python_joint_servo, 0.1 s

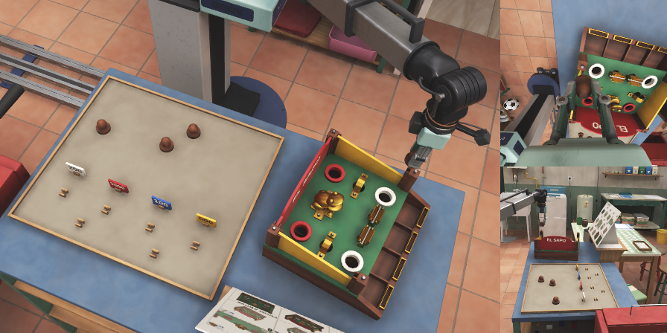R joints 42 104 170 170 0 -104 -48, 627 -518 220, -1 0 -100, 10 -99 0, 25. Torso joints 628. Base. Camera 468 -1203 1147, -16 48 -86, 93 37 4
arm.servo_j([0.730, 1.810, 0.170, 0.170, -0.006, -1.814, -0.834])
arm.gripper.move(0.025)
torso.move(0.628)
base.move(0.000, 0.000, 0.000)

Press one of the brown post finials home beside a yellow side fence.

arm.servo_j([0.714, 1.784, 0.172, 0.172, -0.001, -1.784, -0.817])
arm.gripper.move(0.015)
